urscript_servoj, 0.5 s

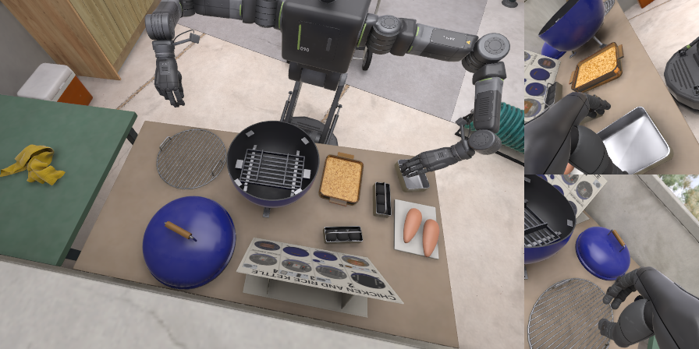R joints 114 75 -92 100 95 -69 4, 494 -370 302, 0 0 -100, 93 38 -1, 21, tips 15 29 124, 24 64 125, 6 65 126, -10 40 66, -21 39 59. L joints 87 96 -103 85 132 -68 -91, 316 522 80, -3 -2 -100, -42 91 0, 96, tips 15 15 122, 21 -108 123, 4 -109 124, -12 -109 120, -28 -107 100. Torso joints 243. Base. Camera 979 159 973, -41 -20 -89, -37 93 -3
servoj([1.9974, 1.3058, -1.6123, 1.7471, 1.6663, -1.1988, 0.0726]) # right
rq_move(199) # right
set_thumb([0.015, 0.029, 0.124]) # right
set_index([0.024, 0.064, 0.125]) # right
set_middle([0.006, 0.065, 0.126]) # right
set_ring([-0.010, 0.040, 0.066]) # right
set_little([-0.021, 0.039, 0.059]) # right
servoj([1.5264, 1.6783, -1.7979, 1.4913, 2.3099, -1.1808, -1.5863]) # left
rq_move(0) # left
set_thumb([0.015, 0.015, 0.122]) # left
set_index([0.021, -0.108, 0.123]) # left
set_middle([0.004, -0.109, 0.124]) # left
set_ring([-0.012, -0.109, 0.120]) # left
set_little([-0.028, -0.107, 0.100]) # left
set_torso([0.243])
set_base([0.000, 0.000, 0.0000])

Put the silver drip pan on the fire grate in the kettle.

set_little([-0.022, 0.039, 0.060]) # right
servoj([1.4652, 1.6268, -1.8635, 1.4401, 2.3789, -1.1002, -1.6773]) # left
set_thumb([0.015, 0.014, 0.122]) # left
